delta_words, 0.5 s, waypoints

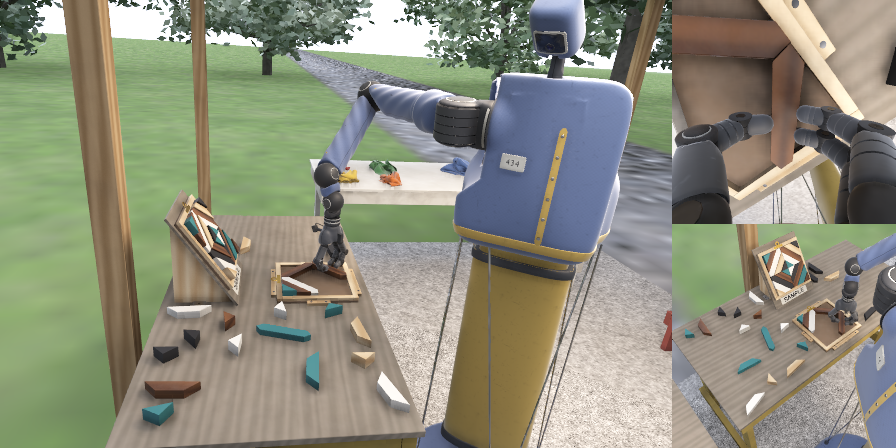R 23 784 1602, 0 100 0, 62 -1 79, 25, tips 0 -24 159, 15 24 160, -15 24 160. Base. Camera 1659, 2 35 94, 100 -6 0

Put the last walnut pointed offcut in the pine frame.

R right 1 down 8 away 2 ccw 1 close 15t500508496i500494498m500494497 B500500500
